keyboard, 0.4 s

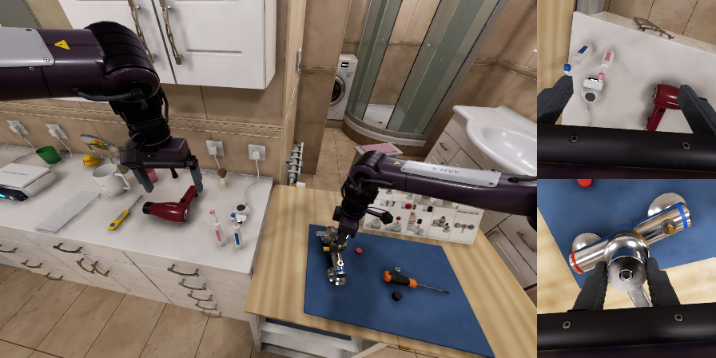R 243 579 371, 0 100 0, -38 0 -92, 39. L -227 330 344, 0 100 0, -100 0 0, 110. Base. Camera 731, 0 66 75, 100 0 0

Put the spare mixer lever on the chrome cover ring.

R> a1 f7 w1 x38
